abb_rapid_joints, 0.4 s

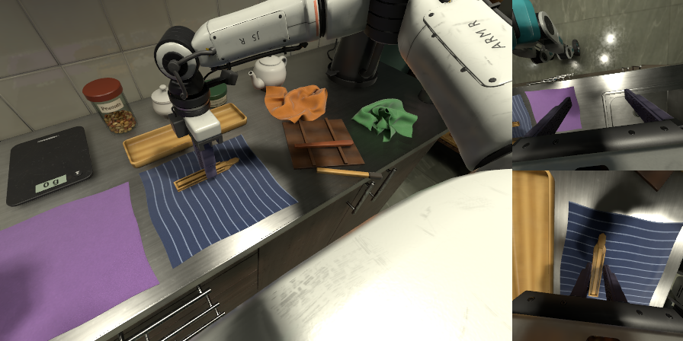R joints 105 28 -113 90 -76 74 -32, 496 -133 935, 0 0 -100, -100 0 0, 28. L joints 16 121 2 108 125 -98 17, 312 435 1160, 0 0 -100, 0 100 0, 128. Torso joints 382. Base. Head -32 50. Camera 135 -41 1347, 54 -34 -77, -53 -85 0
T_ROB_R: MoveAbsJ [104.9,27.6,-113.4,90.0,-76.1,74.0,-32.3], vmax, fine, tool0;
T_ROB_R: g_MoveTo 28.1;
T_ROB_L: MoveAbsJ [16.1,121.4,2.0,108.5,125.3,-97.5,16.9], vmax, fine, tool0;
T_ROB_L: g_MoveTo 128.0;
Set_torso [382.2];
Set_base [0.0,0.0,0.0];
Set_head [-32.1,50.1];

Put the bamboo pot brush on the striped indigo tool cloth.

T_ROB_R: MoveAbsJ [106.0,28.1,-112.7,90.1,-75.2,75.4,-32.8], vmax, fine, tool0;
T_ROB_R: g_MoveTo 32.1;
Set_head [-32.0,50.0];
